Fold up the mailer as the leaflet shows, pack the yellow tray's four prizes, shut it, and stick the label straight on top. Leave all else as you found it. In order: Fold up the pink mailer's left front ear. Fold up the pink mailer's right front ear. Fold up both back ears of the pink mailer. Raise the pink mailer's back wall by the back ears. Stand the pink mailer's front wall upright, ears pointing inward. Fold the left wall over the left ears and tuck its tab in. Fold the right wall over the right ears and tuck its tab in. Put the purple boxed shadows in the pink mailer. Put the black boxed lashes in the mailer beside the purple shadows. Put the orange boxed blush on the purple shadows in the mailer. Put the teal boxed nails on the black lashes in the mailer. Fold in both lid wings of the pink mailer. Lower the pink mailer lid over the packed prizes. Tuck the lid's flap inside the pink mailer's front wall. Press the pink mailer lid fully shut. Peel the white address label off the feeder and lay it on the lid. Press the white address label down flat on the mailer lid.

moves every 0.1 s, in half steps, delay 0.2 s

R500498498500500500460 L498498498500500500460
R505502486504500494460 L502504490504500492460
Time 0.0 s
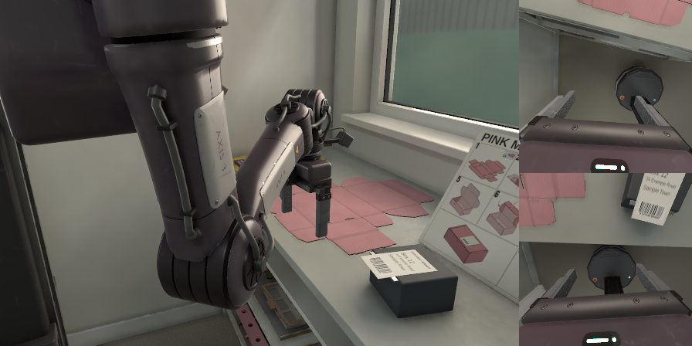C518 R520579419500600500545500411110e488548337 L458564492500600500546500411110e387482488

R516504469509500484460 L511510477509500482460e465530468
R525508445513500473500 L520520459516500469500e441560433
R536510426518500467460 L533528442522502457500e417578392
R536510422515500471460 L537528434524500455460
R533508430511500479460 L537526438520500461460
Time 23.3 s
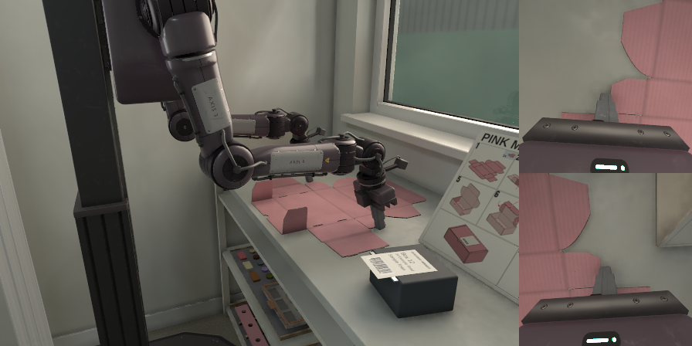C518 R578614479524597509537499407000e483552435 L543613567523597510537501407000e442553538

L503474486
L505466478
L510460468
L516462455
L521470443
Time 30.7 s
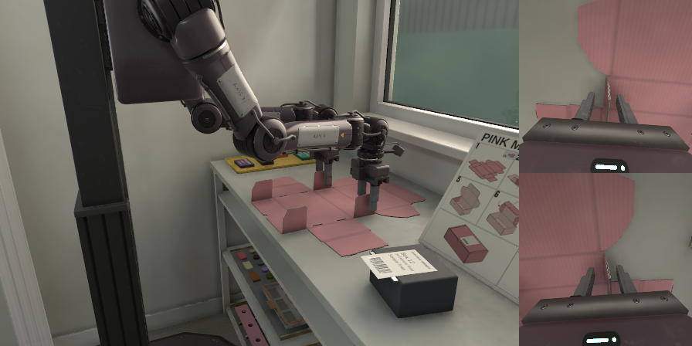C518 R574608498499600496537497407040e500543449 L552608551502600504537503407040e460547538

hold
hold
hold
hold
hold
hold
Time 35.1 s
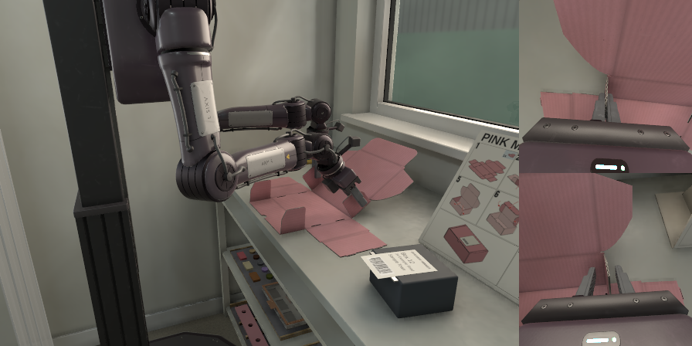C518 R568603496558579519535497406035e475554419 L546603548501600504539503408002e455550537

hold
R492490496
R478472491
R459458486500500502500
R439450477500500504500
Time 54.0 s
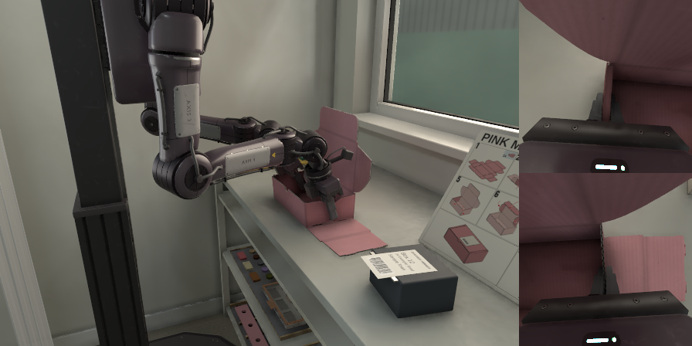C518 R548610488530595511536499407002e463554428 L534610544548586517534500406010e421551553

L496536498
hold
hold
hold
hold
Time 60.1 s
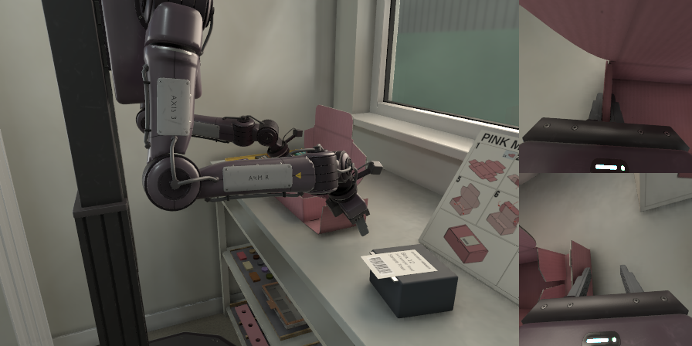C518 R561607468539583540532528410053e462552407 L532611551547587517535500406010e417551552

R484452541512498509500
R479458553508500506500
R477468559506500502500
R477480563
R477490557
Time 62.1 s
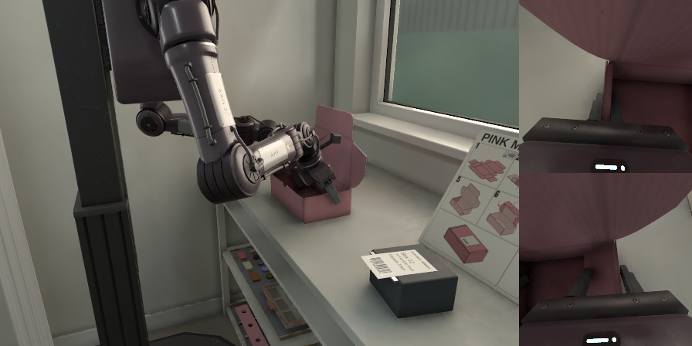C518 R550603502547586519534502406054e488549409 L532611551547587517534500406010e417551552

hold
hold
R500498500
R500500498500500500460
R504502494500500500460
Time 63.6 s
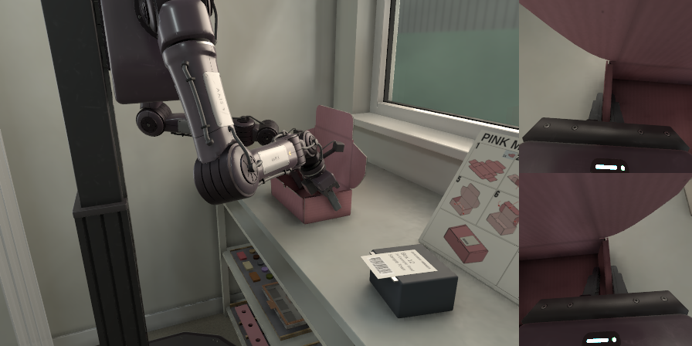C518 R552607498547586520535503406019e486549407 L532611551547587517534500406009e417551552

R501564488
R500562490
hold
R498540492
hold
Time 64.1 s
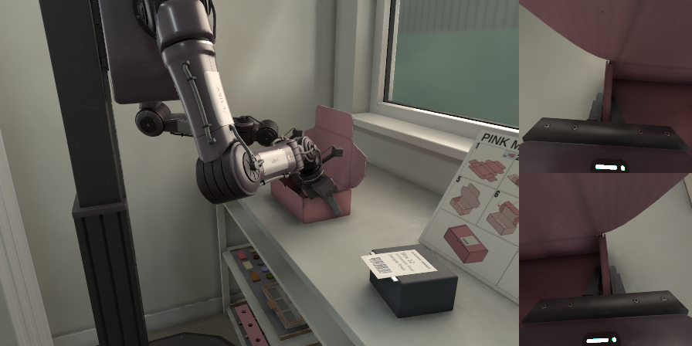C518 R552610498548586519534502406015e487549407 L532611551547587517535500406010e417551551

R498536492
R498522492
R500508492
R500498494
R500492494496500500490
R498490496498500498496
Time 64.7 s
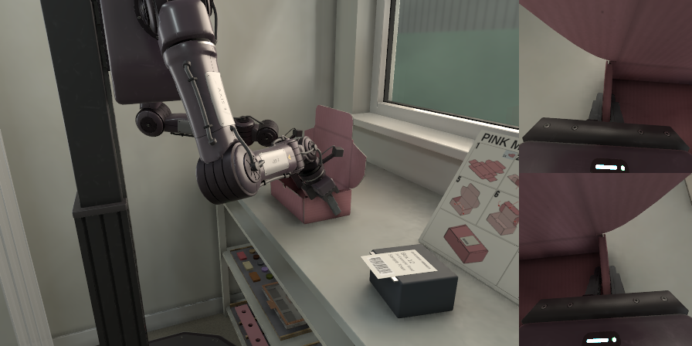C518 R552610498547586518534501406014e487549407 L532611551547587517534500406010e417551552

hold
hold
R500498498
hold
hold
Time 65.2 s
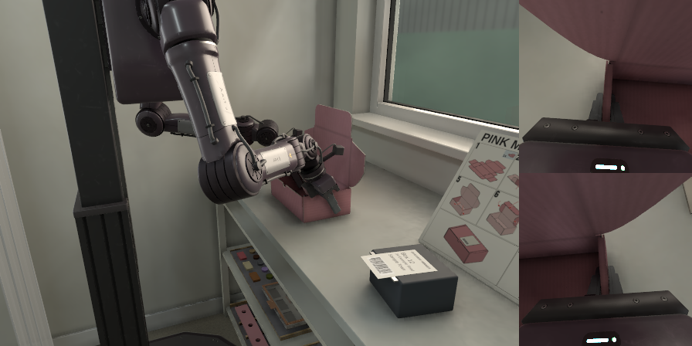C518 R552609497547587517534499406010e487549407 L532611551548586516534499406009e416551551

hold
R498510498
R498524498
R498530496
R496536496
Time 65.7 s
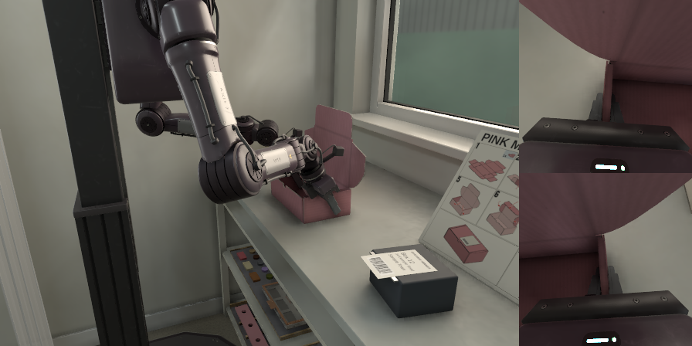C518 R552610497547587517534500406009e487549407 L532611551547586517534500406010e417551552

R496536494
hold
hold
R498532494494500496514
R498532492488500493500
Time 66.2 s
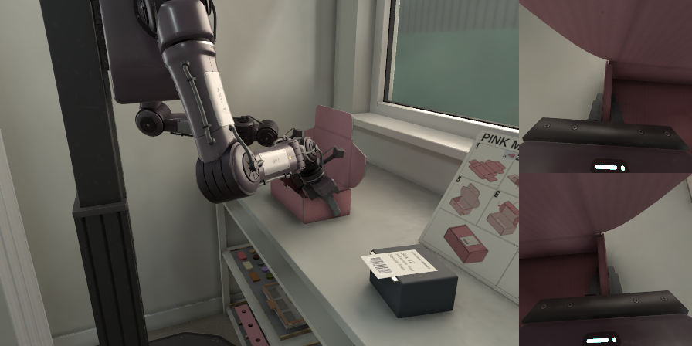C518 R552611497547587517534500406009e487549408 L532611551547587517534500406009e417551552

R498532490484502493500
R501532486480502491500
R501534486479502489500
R500532490482502489500
R500532492488502491500
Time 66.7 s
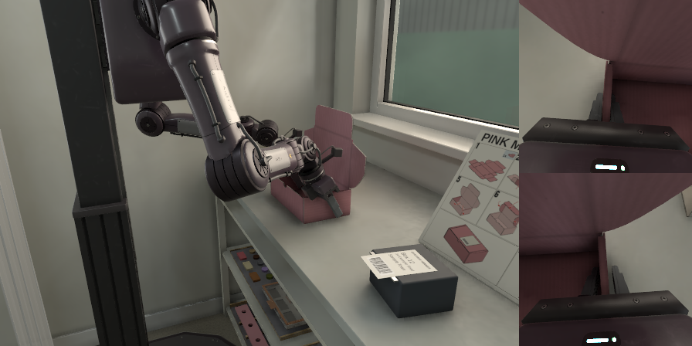C518 R552612496549587509535490407023e491549409 L532611551547587517534500406009e417551552

hold
R498534494
hold
hold
R500522500504504496484 L502498502500500500540
R502510506514504501500 L506494502500498500540
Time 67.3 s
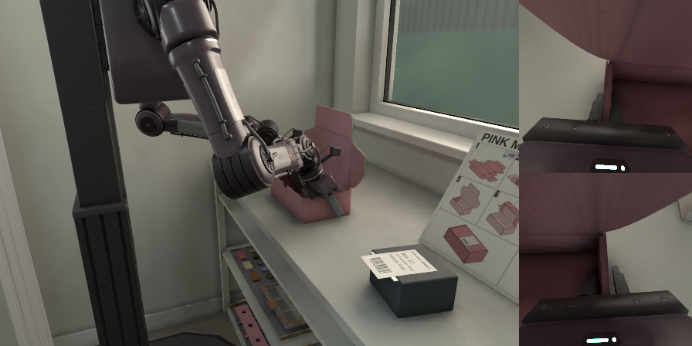C518 R552612496550587506536486408025e493548410 L532611551547587517534500406009e417551552

R504498508518502501500 L506494502500498500540
R506490510518502499500 L502492502500500500540
R504490504510502496496 L486474497500500502540
R500492500 L471452489498498504540
L457430486498494504536
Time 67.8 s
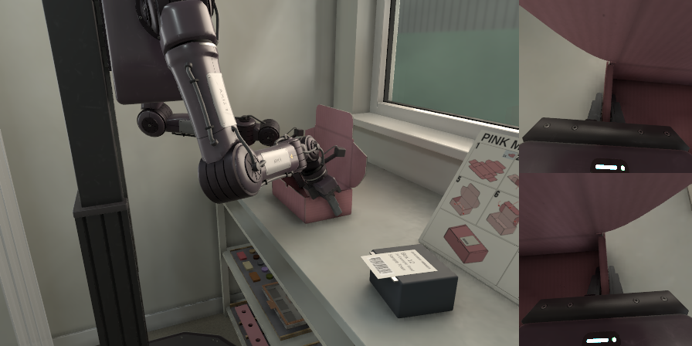C518 R553611497546588516535499406010e486550409 L533610552547587517535500406019e418551552

L450422490498486506500
L452436502496466506500
R498500498 L457456514494448506500
R499500488 L465474522494442504500
R497500476 L469486527496440502500
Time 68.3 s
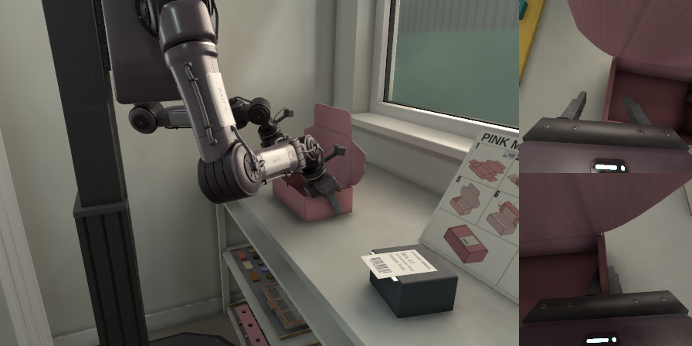C518 R553610497547586517535499406009e487550408 L522593550541589521547499412070e411549555

R494500468 L469494531496440502500
R494498464 L466498540496440504500
R496498468e493494474 L459502556496444504500
R495500474e495494480 L459506568496450502500
R497498486e496498490 L472506547498470502500
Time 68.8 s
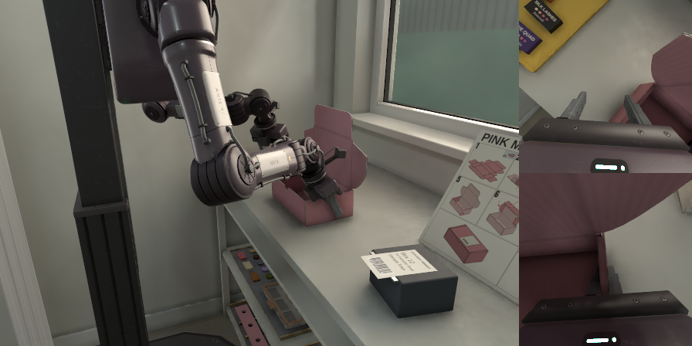C518 R552610491547586517535499406009e484549403 L513589558522591534587497451070e418543570

R498500494e500500498
Re502500502
hold
R498498498500500500526 L496500506500498500500
L480506539500486500500
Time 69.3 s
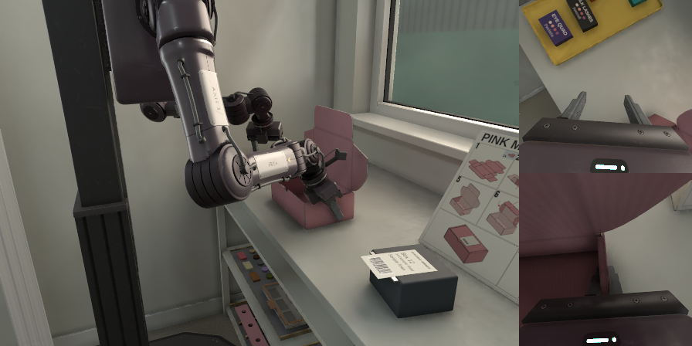C518 R552610488547586517535499406009e483548400 L507590568512592537596498473070e416543570

L464514574498474500500
L456516590498468500500
R498496500 L454516592498466500500
R488480495 L456516592498466502500
R478462491 L458516592498466502500
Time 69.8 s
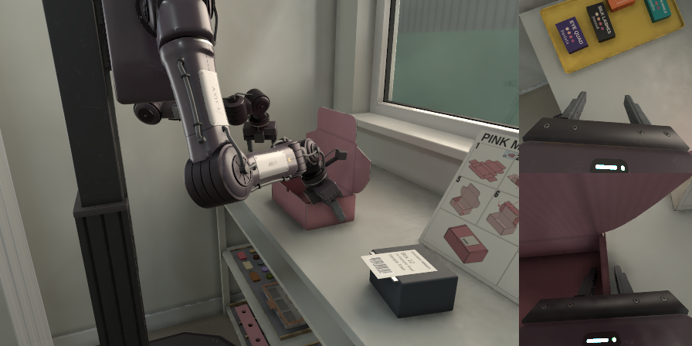C518 R552610488547587517535499406035e483548400 L501593582506593537599498489070e411545565

R469444486 L458514592498466502500
R465432480 L458514590498466500500
R469428471500502502500 L460512580500470500500
R480432457500502504500 L467510568500474502500
R497442444498500506500 L475508555500480502500
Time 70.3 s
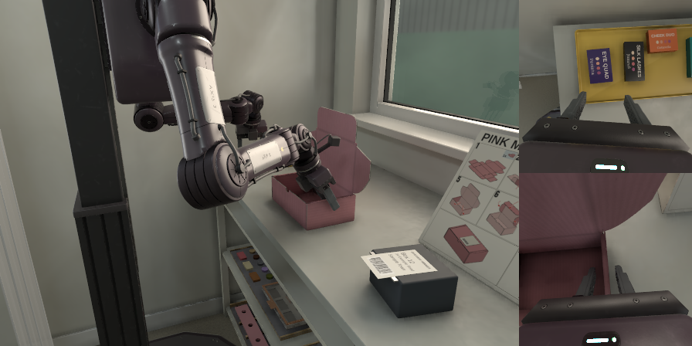C518 R546598485547586517535499406035e481546394 L490598607494594534598499521070e412549556

R509452434498500506500 L480506541500484500500
R515462433498500506500 L487502523
R515470441496500506500
R512478453496500506500
R510482462
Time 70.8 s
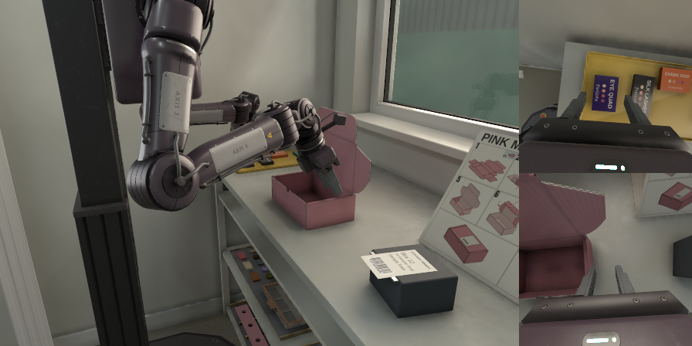C518 R546583470543589516535500406035e458549399 L483600621487594531593500538070e417550556

R505490478
R500496492500502500500
hold
hold
hold
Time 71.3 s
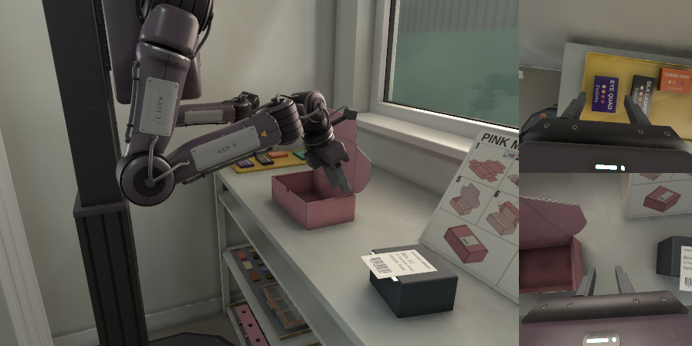C518 R548580462540590514534499406035e449551411 L483600621487594532593500538070e417550556

hold
L500516500500500500503
L500534500500502500500
L500540500
L500538500
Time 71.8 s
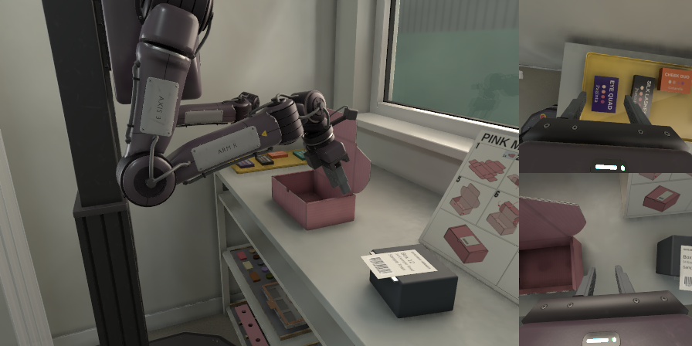C518 R548580462540590514534499406035e450551411 L483601621487594532593500538070e418550555

L498534500
L498530498
L500516498
hold
hold
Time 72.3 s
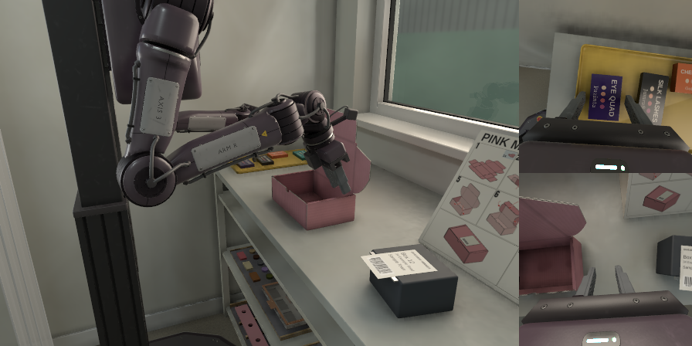C518 R548580462540590514534499406035e450551411 L483612621487594532593500537073e422552550

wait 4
L498496498
hold
hold
hold
L498500500500500500497
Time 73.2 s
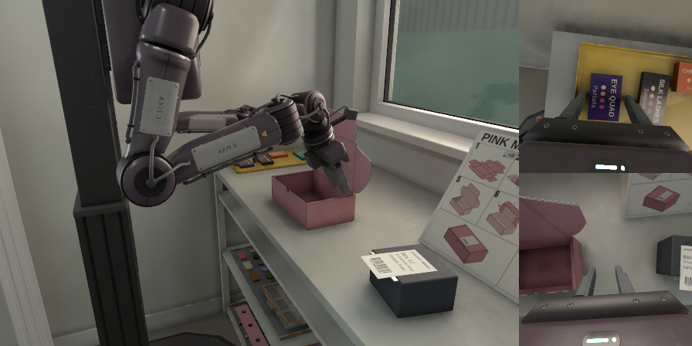C518 R548580462540590514534499406035e450551411 L483612621487594532593500537073e422552550

hold
hold
hold
L498496498500500500497
hold
L500498498500500500497
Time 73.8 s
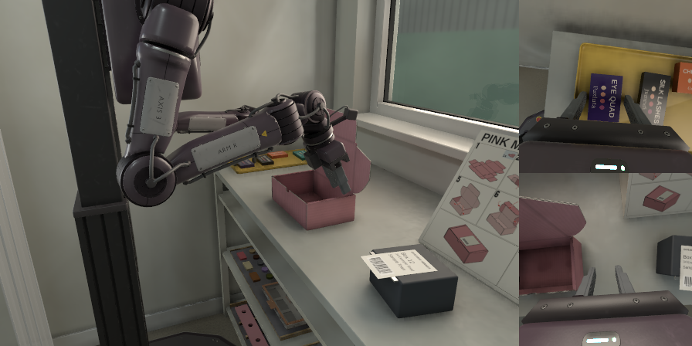C518 R548580462540590514534499406035e450551411 L483612621487594532593500537067e422552550

hold
L498498498500500500497
L498498498
L498498498502500500497
hold
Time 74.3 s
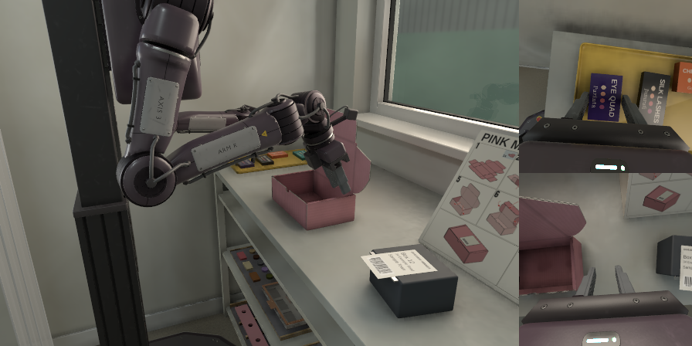C518 R548580462540590514534499406035e450551411 L483612621487594531593500537061e422552550

L498500500500500500497
hold
L500488498500500500497
L500470498
L505448488500504500500
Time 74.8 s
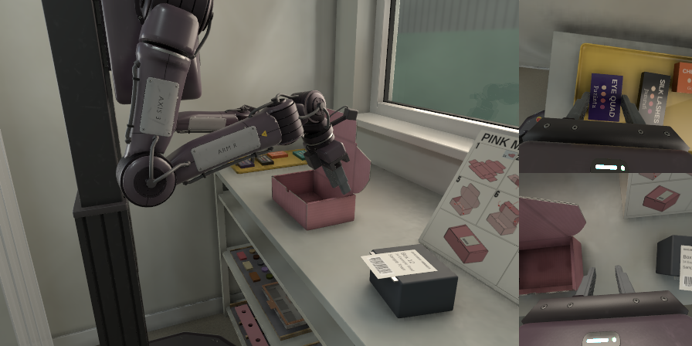C518 R548580462540590514534499406035e450551411 L483612621487594532593500537057e422552550

L511430471500512500497
L521434445500520500500
L532456423500526500500
L540474410500530500500
L542482408500532500500
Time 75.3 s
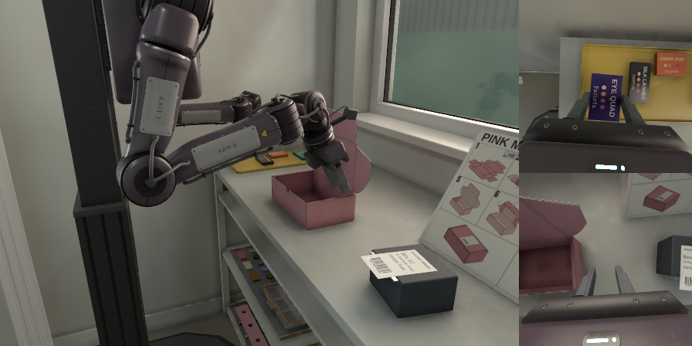C518 R548580463540590514534499406035e450551411 L487598613491594533596500526057e415549556

L542484408500532500500
L542484408498532500500
L542484408498532500500e505496512
L543484406500532498500
L543484406500534498500
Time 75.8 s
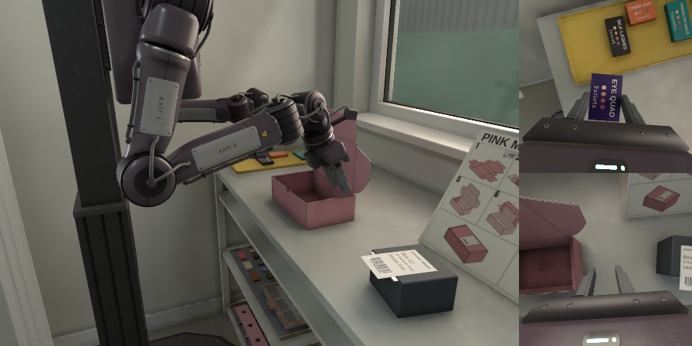C518 R548580462540590514534499406035e450551411 L499593588501594534600500496057e411546562

L543484406498534500500
L542484408500532500500
L542486408500532500500
L545490406498536500500
L547494404498538498500
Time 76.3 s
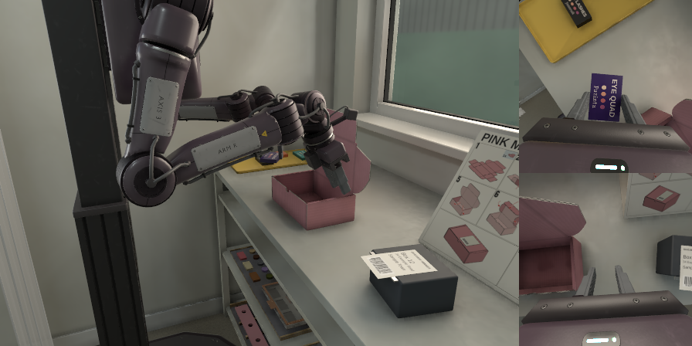C518 R548580462540590514534499406035e450551411 L510589563511594533594501466057e418545567

L547496404500538498500
L545498406500538500500
L545498406498540500500
L545498406498540500500
L545498406500538500500
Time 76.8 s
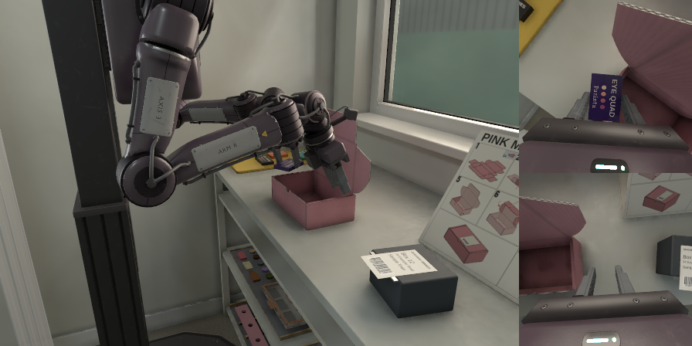C518 R548580462540590514534499406035e450551411 L523589537522594527576501435057e431548564

L545500406500538500500
L540500412498536498500
L536498422498532498500
L529498435500528500500
L522498449500522500500
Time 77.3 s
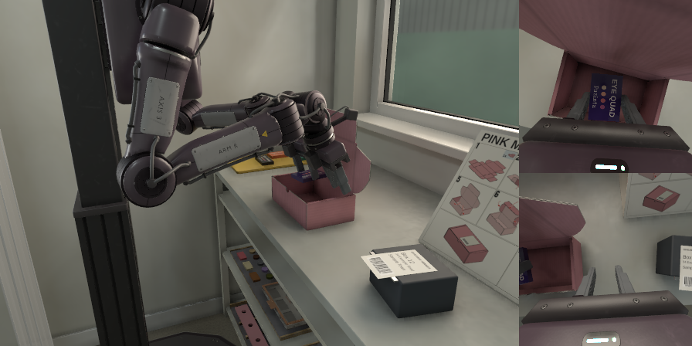C518 R548580462540590514534499406035e450551411 L536589512530594517548500413057e443550552

L514498467498514500500
hold
hold
L496500502500500498500
hold
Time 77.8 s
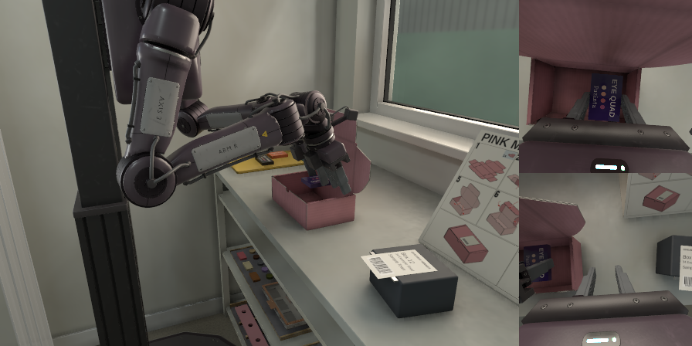C518 R548580462540590514534500406035e449551411 L540589502532594512536500407057e449551545

hold
L500514500
L498534500
L496548500
L498554502
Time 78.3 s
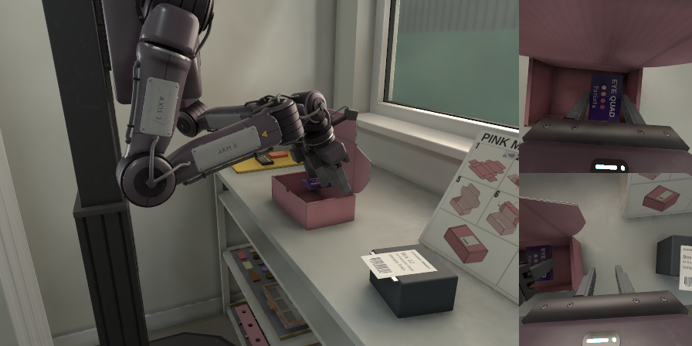C518 R548580462540590514534500406035e449551411 L540591502532594512536500407057e448551545

L498558500
L498556500
L498548500
L498538500
L498528500
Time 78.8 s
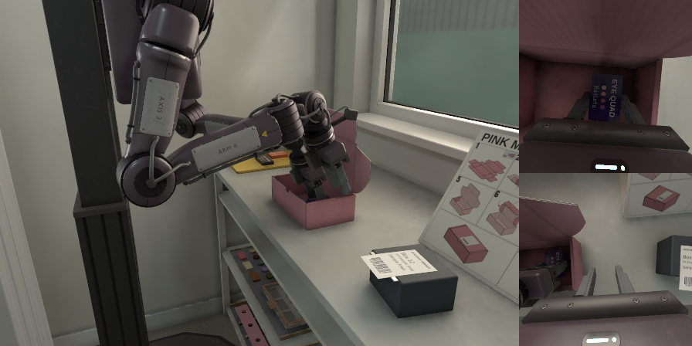C518 R548580462540590514534500406035e449551411 L540607502532594512536500407057e446552544

L498518502
L496508502
hold
hold
L498500500500500500512
hold
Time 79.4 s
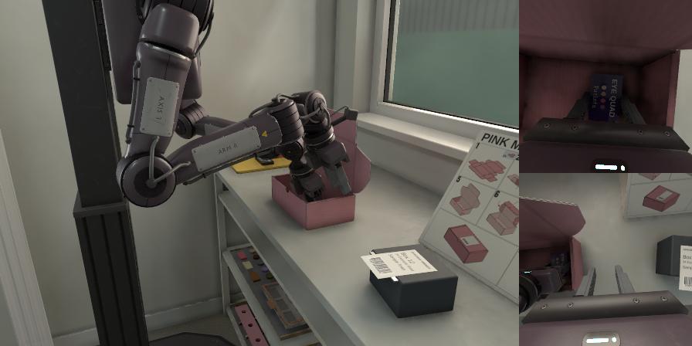C518 R548580462540590514534500406035e449551411 L540612502532594512536500407057e446552543

hold
hold
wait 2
L498494500
L498472502
L498446502
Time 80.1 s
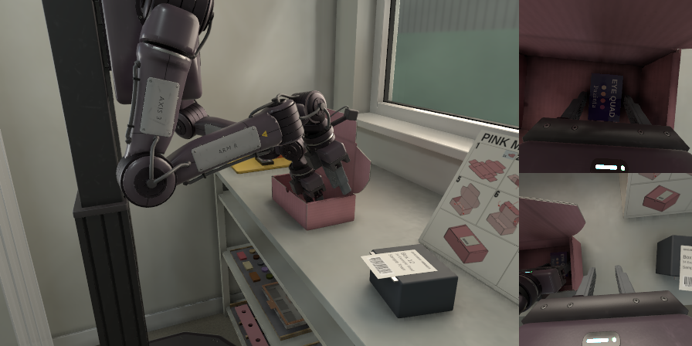C518 R548580462540590514534500406035e449551411 L540613502532594512536500407069e446552543

L498420502
L496408506500498500500
L487414527500490500500
L475432555500480500500
L464462578500470500500
